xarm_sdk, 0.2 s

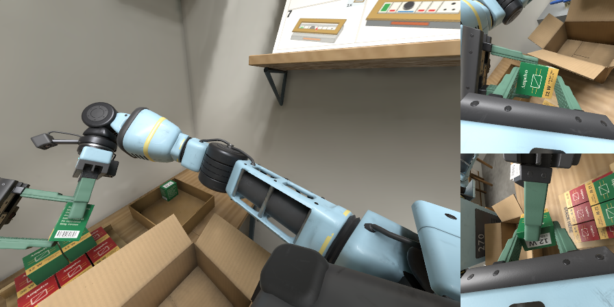R 562 -35 228, -47 56 -68, 86 12 -49, 53. L 556 -11 231, -50 -75 -43, -45 65 -61, 63. Base. Camera 183 -69 467, 59 -68 -44, -75 -66 0
right.set_servo_cartesian([561.8, -35.1, 228.5, -144.2, -32.4, 77.0])
right.set_gripper_position(413)
left.set_servo_cartesian([555.9, -10.9, 230.8, -125.4, -41.8, 171.4])
left.set_gripper_position(485)
base.move(0.0, 0.0, 0.0)

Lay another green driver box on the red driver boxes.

right.set_servo_cartesian([561.8, -35.1, 227.5, -144.2, -32.4, 77.0])
right.set_gripper_position(552)
left.set_servo_cartesian([555.9, -11.0, 231.2, -125.2, -41.7, 171.2])
left.set_gripper_position(417)
base.move(-0.2, 0.2, 0.0)
